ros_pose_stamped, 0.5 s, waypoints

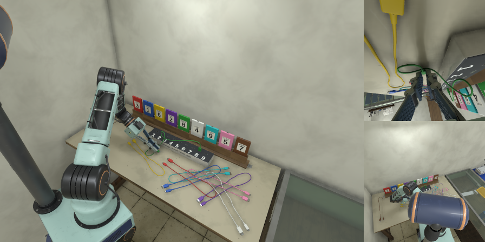R 441 197 26, 25 -73 -64, 95 32 1, 11. Base. Camera -60 -457 865, 57 53 -62, 70 -72 3
pose: {position: {x: 0.4408, y: 0.1975, z: 0.0260}, orientation: {x: 0.527, y: 0.735, z: -0.245, w: 0.349}}
gripper: {position: 0.0108}
base: {forward: 0.0000, left: 0.0000, turn_left: 0.000}

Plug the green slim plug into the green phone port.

pose: {position: {x: 0.4405, y: 0.1977, z: 0.0244}, orientation: {x: 0.528, y: 0.736, z: -0.245, w: 0.347}}
gripper: {position: 0.0230}
